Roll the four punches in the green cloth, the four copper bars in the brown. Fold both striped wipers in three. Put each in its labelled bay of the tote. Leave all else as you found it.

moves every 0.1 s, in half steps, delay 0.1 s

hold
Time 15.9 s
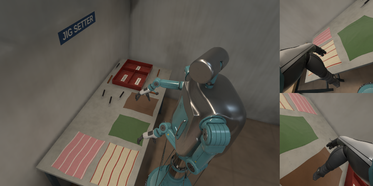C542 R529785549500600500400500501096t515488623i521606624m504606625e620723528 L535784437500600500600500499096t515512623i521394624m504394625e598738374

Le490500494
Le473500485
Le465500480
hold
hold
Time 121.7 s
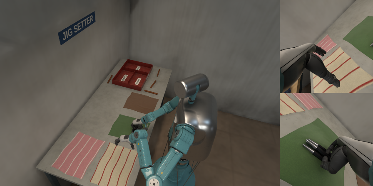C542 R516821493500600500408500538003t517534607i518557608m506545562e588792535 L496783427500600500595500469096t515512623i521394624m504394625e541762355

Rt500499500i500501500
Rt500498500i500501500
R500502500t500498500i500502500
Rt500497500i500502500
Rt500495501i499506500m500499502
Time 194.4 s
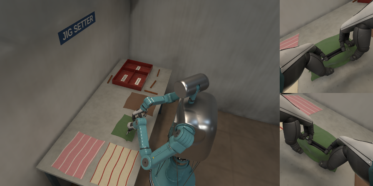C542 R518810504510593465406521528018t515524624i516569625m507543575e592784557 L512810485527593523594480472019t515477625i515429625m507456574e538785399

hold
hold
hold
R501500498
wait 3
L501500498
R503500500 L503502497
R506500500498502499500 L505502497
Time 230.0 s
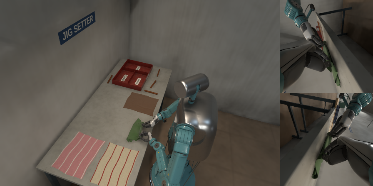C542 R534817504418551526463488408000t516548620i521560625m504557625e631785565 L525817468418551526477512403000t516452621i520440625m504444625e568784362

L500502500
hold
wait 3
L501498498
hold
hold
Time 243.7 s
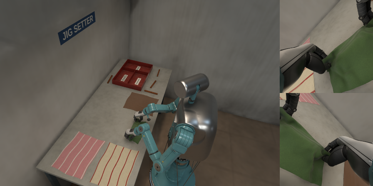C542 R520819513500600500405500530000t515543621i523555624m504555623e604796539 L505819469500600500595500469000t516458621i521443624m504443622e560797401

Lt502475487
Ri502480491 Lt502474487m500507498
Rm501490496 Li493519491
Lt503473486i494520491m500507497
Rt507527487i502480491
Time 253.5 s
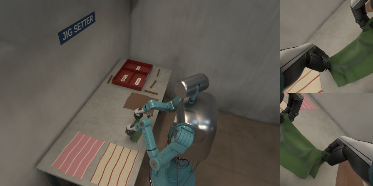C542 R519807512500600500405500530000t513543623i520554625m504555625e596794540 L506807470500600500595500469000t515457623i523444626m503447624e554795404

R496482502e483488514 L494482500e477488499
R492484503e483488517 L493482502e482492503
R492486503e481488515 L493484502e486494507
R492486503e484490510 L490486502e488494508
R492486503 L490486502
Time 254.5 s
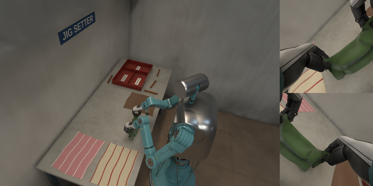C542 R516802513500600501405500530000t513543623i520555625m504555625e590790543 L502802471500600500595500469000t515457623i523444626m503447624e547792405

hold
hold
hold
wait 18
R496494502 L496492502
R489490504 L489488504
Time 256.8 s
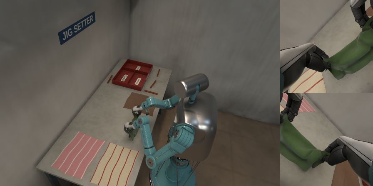C542 R516802513500600500405500530000t513543623i520554625m504555625e590790543 L502802471500600500595500469000t515457623i523444626m503447624e547792405

R478482507 L478480507
R470474511e467478514 L469476508e465478510
R465470512e462468523 L464472511e454470505
R464472514e463470518 L462472510e458472509
R464474511e467476508 L464472511e467476514
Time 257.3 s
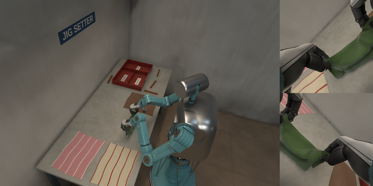C542 R509796515500600501405500530000t513543623i520555625m504555625e584786545 L495796474500600500595500469000t515457623i523444626m503447624e540788407

R463474513e467472511 L464474511e465472510
R463474513e469466518 L463476513e461466506
R461478514e470468513 L460478513e465468507
R461480514e473474506 L460478513
R460480513e472470508 L460478513
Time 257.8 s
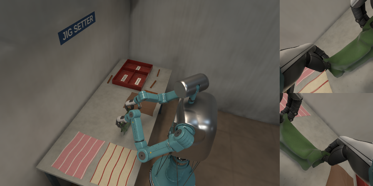C542 R499791519501600501405500530000t513543623i520554625m504555625e575778548 L485791477500600500595500469000t515457623i523444626m503447624e531780410

R460480513e471464515 L460480513e472472510
R460480516e474466512 L460482513e468464504
R458482514e476470503 L458482511e472466508
R460484513e476468503 L458482511e478470513
R460484513e477464509 L458484514e477468512
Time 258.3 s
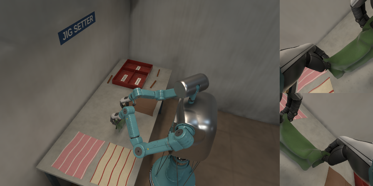C542 R488786522501600500405500530000t513543623i520555625m504555625e568770550 L474786480500600500595500469000t515457623i523444626m503447624e524772413

R457486516e478466504 L458486514e475464507
R457486516e479472497 L457486513e478466510
R460488513e481476491 L458488511e484472515
R470490511 L468490509
R481494507 L480492504
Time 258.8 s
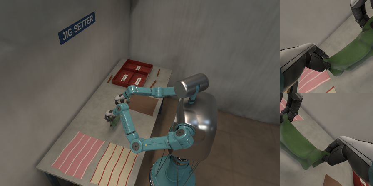C542 R477784526501600500405501530000t513543623i520555625m504555625e562762549 L464784484501600500595499469000t515457623i523444626m503447624e519764416

R492496503
R499496502 L499498502
L500498500
hold
hold
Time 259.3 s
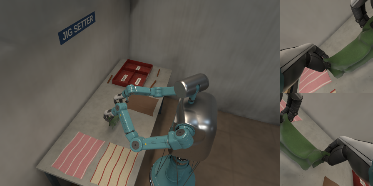C542 R475783526500600500405500530000t513543623i520555625m504555625e560760548 L462783484500600500595500469000t515457623i523444626m503447624e518763418

hold
B500497500
B500491500
B500483500
B500476500
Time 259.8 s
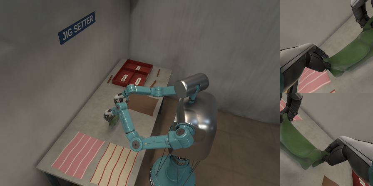C542 R476783528500600501405500530000t513543623i520555625m504555625e561760550 L462783486500600500595500469000t515457623i523444626m503447624e519763419

B500470500
B500465500
B501459500
B501453500
B500448500
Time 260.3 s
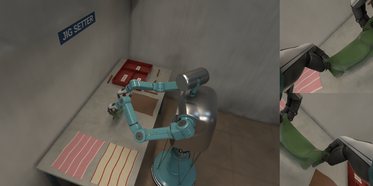C542 R481783544500600501405500530000t513543623i520555625m504555625e566760566 L468783502500600500595500469000t515457623i523444626m503447624e524763435

B500444500
B500440500
B500437500
B501434500
B501431501
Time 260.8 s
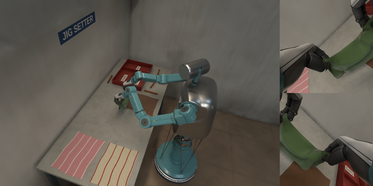C542 R492783578500600501405500530000t513543623i520555625m504555625e576760596 L479783536500600500595500469000t515457623i523444626m503447624e534763465

B500429501
B500429500
B500429500
B501429500
L500498500 B501429500
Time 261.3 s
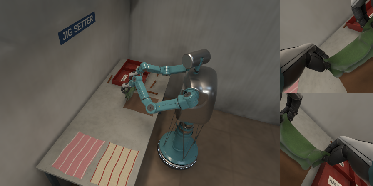C542 R504783615500600500405500530000t513543623i520555625m504555625e588760633 L491783572500600500595500469000t515457623i523444626m503447624e546763502

B500430500
B500433500
B500436500
B501439500
B501443500
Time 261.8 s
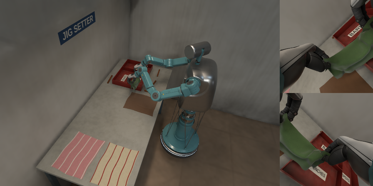C542 R516783650500600500405500530000t513543623i520555625m504555625e600760669 L502783608500600500595500469000t515457623i523444626m503447624e558763538

B500447500
B500452500
B500458500
B500463500
B500469500
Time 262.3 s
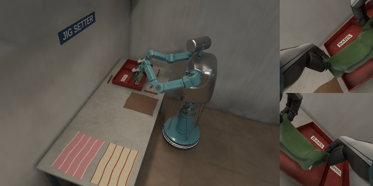C542 R524783674500600500405500530000t513543623i520555625m504555625e609760696 L510783632500600500595500469000t515457623i523444626m503447624e566763565

B500475500
B500482500
B500489501
hold
hold
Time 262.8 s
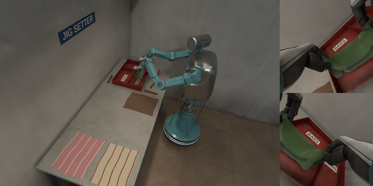C542 R527783685500600500405500530000t513543623i520555625m504555625e612761707 L514783643500600500595500470000t515457623i523444626m503447624e570763576

hold
hold
hold
L500500500
hold
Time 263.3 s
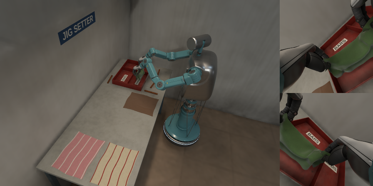C542 R527783685500600500405500530000t513543623i520555625m504555625e612761707 L514783643500600500595500470000t515457623i523444626m503447624e570763576

hold
hold
hold
hold
hold
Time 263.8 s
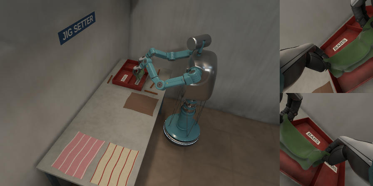C542 R527783685500600500405500530000t513543623i520555625m504555625e612760707 L514783643500600500595500470000t515457623i523444626m503447624e571763576

hold
R497500500 L497498500
R493500502 L493500502
R488502505 L488502505
R483506507 L483506507
R481510507 L479508506
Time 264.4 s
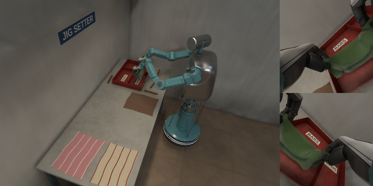C542 R526784685500600500405500530000t513543623i520555625m504555625e612760707 L512784643500600500595500470000t515457623i523444626m503447624e570762577

R479510506 L479510506
R481510507499502502500 L479510506
R481512507 L481512507
R482514506 L483514507
R485514505 L485516505
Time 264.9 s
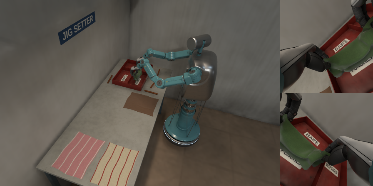C542 R520787687500600500405500531000t513543623i520555625m504555625e610758704 L507787645500600500595500470000t515457623i523444626m503447624e570760580

R485516505 L485516505
R485518505 L486516504
R488520505 L486518504
R489520504 L487520502
R492520503 L490520502
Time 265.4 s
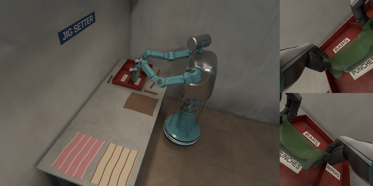C542 R516792688500600500405500531000t513543623i520555625m504555625e609758702 L503792647500600500595500470000t515457623i523444626m503447624e570760583

R495522503 L493522502
R499522502 L499522502
R501522498 L503522500
R505522497 L507522498
R510520498 L510522495
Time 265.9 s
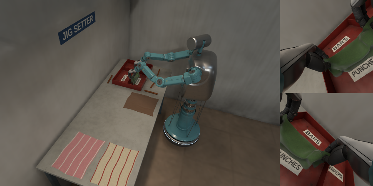C542 R515798689500600500405500531000t513543623i520554625m504555625e609759700 L501798647500600500595500470000t515457623i523444626m503447624e571761584

R515518498 L515518495
R518514494 L518514494
R521512494 L519514493
R521512494 L521512491
R522512493 L522510493
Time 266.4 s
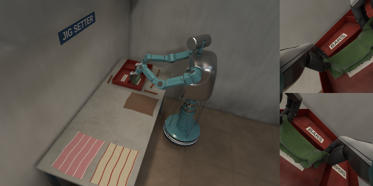C542 R519804688500600500405500531000t513543623i520554625m504555625e612764702 L505804646500600500595500470000t515457623i523444626m503447624e573765581

R522510493 L522508493
R517506496 L517506493
R510504498 L510504495
hold
hold
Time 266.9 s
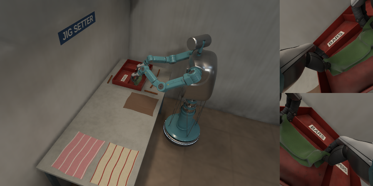C542 R523806686500600500405500531000t513543623i520554625m504555625e615768703 L510806644500600500595500470000t515457623i523444626m503447624e575769578

hold
hold
hold
hold
hold
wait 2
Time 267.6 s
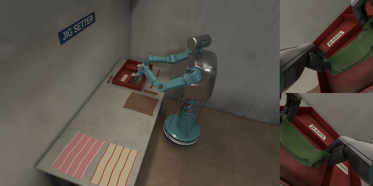C542 R523806686500600500405500531000t513543623i520554625m504555625e615768703 L510806644500600500595500470000t515457623i523444626m503447624e575769578

hold
hold
hold
hold
hold
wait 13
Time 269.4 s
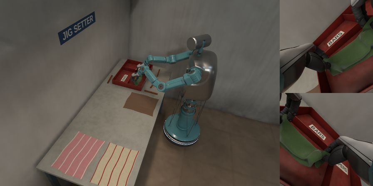C542 R523806686500600500405500531000t513543623i520554625m504555625e615768703 L510806644500600500595500470000t515457623i523444626m503447624e575769578

hold
hold
hold
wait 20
R503498500 L503500500
R505500497 L504500498
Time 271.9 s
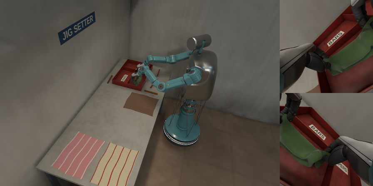C542 R523806686500600500405500531000t513543623i520554625m504555625e615768703 L510806644500600500595500470000t515457623i523444626m503447624e575769578

R508502497 L508502497
R512506495 L512504495
R514508496 L512508495
R514508496 L512508495
R513510498 L512510495
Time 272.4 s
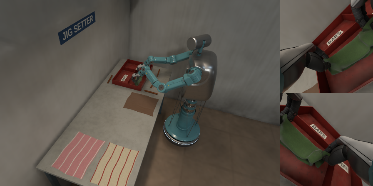C542 R525808685500600500405500531000t513543623i520555625m504555625e617769704 L512807644500600500595500470000t515457623i523444626m503447624e576771576

R513510498 L511512496
R511512499 L510514495498500499500
R510514498 L508514494
R508514499 L507514495
R507514501 L505514497
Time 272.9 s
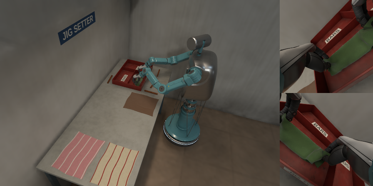C542 R528811685500600500405500531000t513543623i520554625m504555625e619772705 L515811642500600500595499470000t515457623i523444626m503447624e578773575

R506516502 L504514495
R504516501 L502516494
R503516503e503500505 L502516494
R503514503 L501516496
R502510504 L500514497
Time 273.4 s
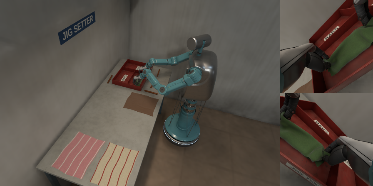C542 R530815685500600500405500531000t513543623i520554625m504555625e621773705 L515814641500600500595500470000t515457623i523444626m503447624e579775573

R502508501 L500510497
R500504500
hold
hold
hold
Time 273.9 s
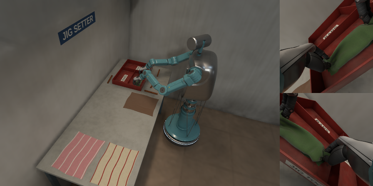C542 R530816686500600500405500531000t513543623i520554625m504555625e621774706 L515816641500600500595500470000t515457623i523445626m503447624e580776573

hold
hold
hold
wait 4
R500502500501500498500 L500502500i496525488
Rt505524489i499482492m501490495 L499504502502500501500t504476489i497520491m501507497
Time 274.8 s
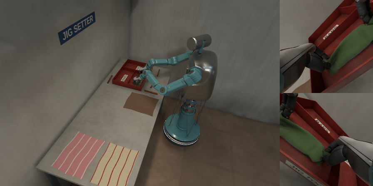C542 R530816686500600500405500531000t513543623i520554625m504555625e621774706 L515816641500600500595499470000t515457623i523445626m503447624e580776573

R497502500t503506497i500495497m501499498 Lt502494497i498507496m501499499
Rt501496501i499502500m501502500 Lt501504501i499500499m501497501
Rt501488502i498509501m500508500 Lt501512501i501493499m501490501
Rt501485502i499510500m500510500 Lt501514501i500491500m500489501
Rm500507500
